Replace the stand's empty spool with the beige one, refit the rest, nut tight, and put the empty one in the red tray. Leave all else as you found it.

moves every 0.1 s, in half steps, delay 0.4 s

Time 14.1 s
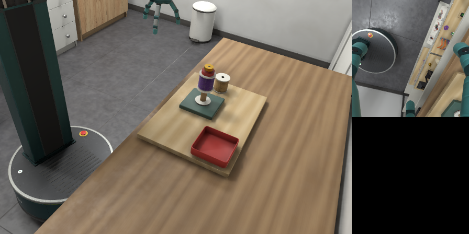C540 R492638562500600500577500436148t500416653i573542653m427542653e445582526

hold
B504500501
B516500505
B531500510
B545501515
B554501518
B559501518
B557501517
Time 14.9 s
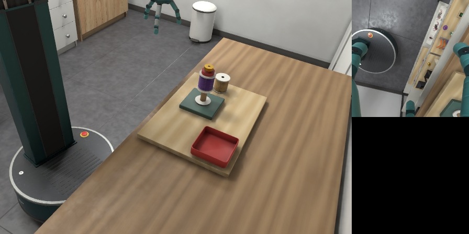C540 R494637561501600500577499436148t500416653i573542653m427542653e446582525

B551501516
B540500512
B526500507
B511500504
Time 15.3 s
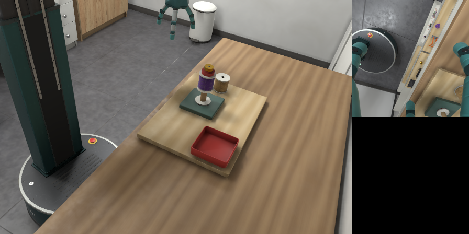C540 R511638552500600500580500440148t500416653i573542653m427542653e463582515

hold
hold
hold
hold
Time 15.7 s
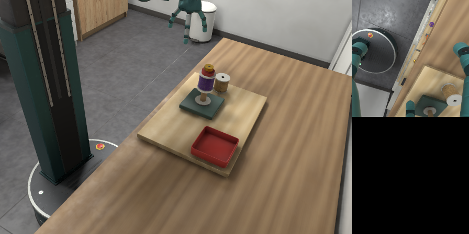C540 R522638547500600500582501443148t500416653i573542653m427542653e476582507

hold
R510500497502498496500t500503500i497498500m503498500
R514496497502494492500t500509500i493496500m507496500
R520494495503492488500t500512500i490494500m510494500
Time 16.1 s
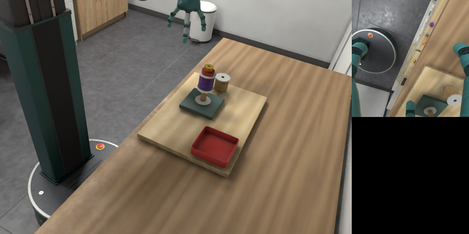C540 R520637548500600500582500443148t500416653i573542653m427542653e477582507

R528492494505488484500t500510500i491495500m509495500
R539492490505484480500t500507500i491495500m509495500
R547488485505480476500t500505500i491495500m509495500
R553482483506478472500t500505500i491495500m509495500
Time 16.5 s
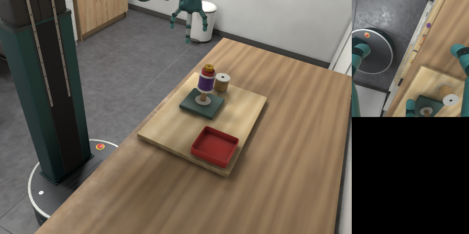C540 R523637547504600501584497445138t500423653i567539653m433539653e477582507

R551480483504476470500t500506500i491495500m509495500
R549480483502474470500t500507500i491495500m509495500
R547478481500474472500t500508500i496498500m504498500
R547476479498472472500t500508500i496498500m504498500
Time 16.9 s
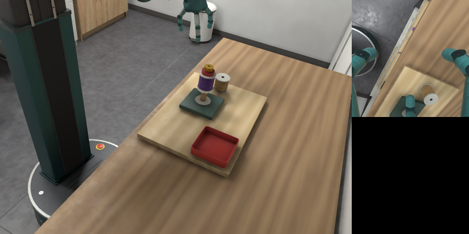C540 R532635545519598506589486456114t500433653i556532653m444532653e477582506

R545476479498472472500t500497500i499499500m501499500
R541478478496472474500t500508499i483490497m517490497
R537476476495470476500t500500499i499499500m501499500
R533476476493468476500t500504500
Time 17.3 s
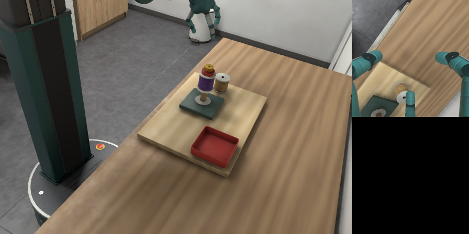C540 R543630541537592514590467472095t500442653i547527653m453527653e478582503

R531476476491470477500t500502500
R529480474491470479500
R524480473489468481500t500501500
R520482471487468483500
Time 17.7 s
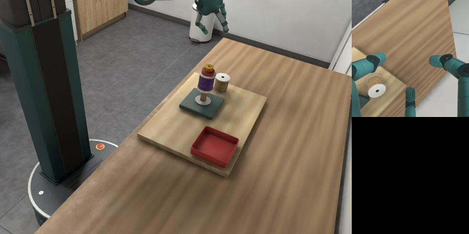C540 R552625537550584521587450493081t500445652i540523652m460523652e478583501

R516484471485468485500
R512488469485468487500
R508488469483470489500
R506492468483470491500
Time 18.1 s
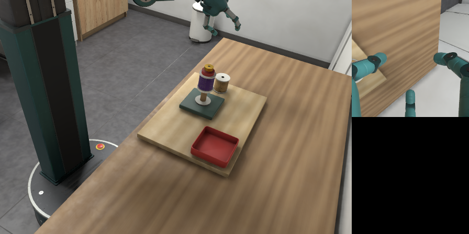C540 R558620531556578528577438517087t500448652i545526653m455526653e479583499

R504494466482470493500
R500496464480468493500
R496498460480468495500
R492502458480468499500
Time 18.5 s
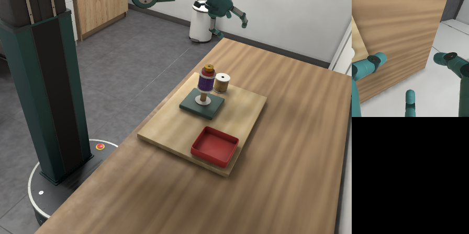C540 R561618525556576532564435540087t500447652i545526653m455526653e479583497

R489502457478470501500
R485504455476470503500
R481508453476470505500
R479508451478470507500
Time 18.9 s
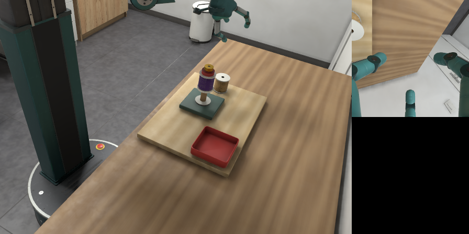C540 R560617517551579534550440563087t500447652i545526653m455526653e479584494

R477508449479472509500
R473508448477472511500
R471510446477472513500
R471508444479474515500
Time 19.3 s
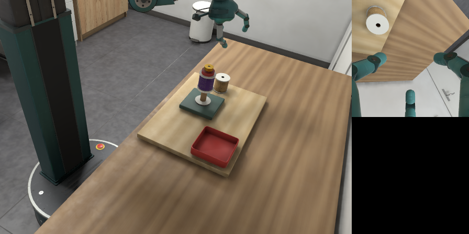C540 R557619507541585531535453581087t500447652i545526653m455526653e479585492

R471508444479474515500
R471508444477474515500
R471506442477474515500
R471502442479476515500
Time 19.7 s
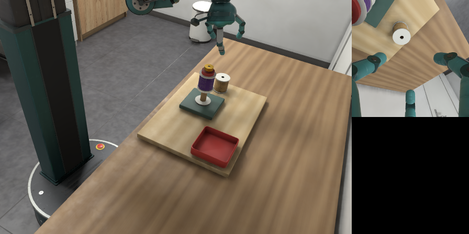C540 R551621495528593524520470593087t500447652i545526653m455526653e477586489

R471502446479478517500
R473502453483482515500
R480502461487486513500
R484500473488490509500
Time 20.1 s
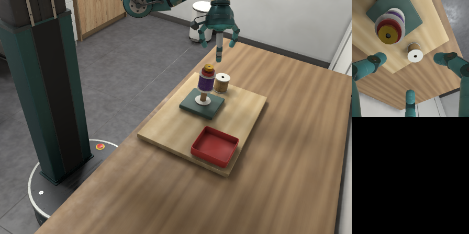C540 R544622483513598513504486599087t500447652i545526653m455526653e476587487

R489498483492494506500
R493500490496498504500
R498500496
hold
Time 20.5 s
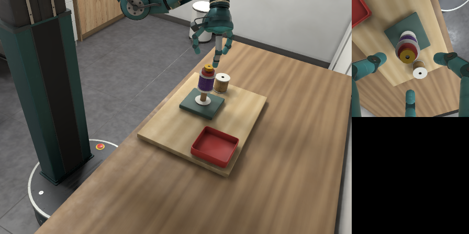C540 R539622473502600503492497600087t500447652i545526653m455526653e475588485

hold
R500512500t500506500i495497500m505497500
R502524500t500511500i490494500m510494500
R500530498t500512500i490494500m510494500
R500530498t500512500i489494500m511494500
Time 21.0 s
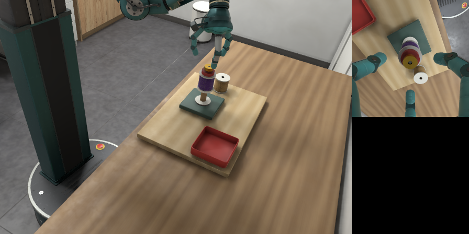C540 R537622471500600500490500600087t500447652i545526653m455526653e474588485

R500528500t500512500i489494500m511494500
R500524500t500512500i489494500m511494500
R500516500t500512500i489493500m511493500
R500510500t500512500i488493500m512493500
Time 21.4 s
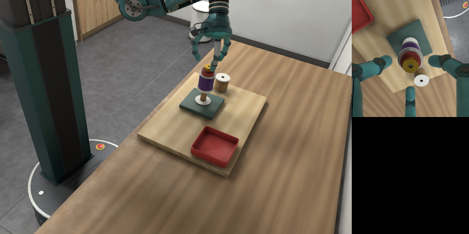C540 R537627471499600500490500600065t500459653i536521653m464521653e474589484

R500506500t500509500i492495499m508495499
Rt500511495i485492492m514492492
Rt500525485i467481475m532482476
Rt500535475i457475460m542476461
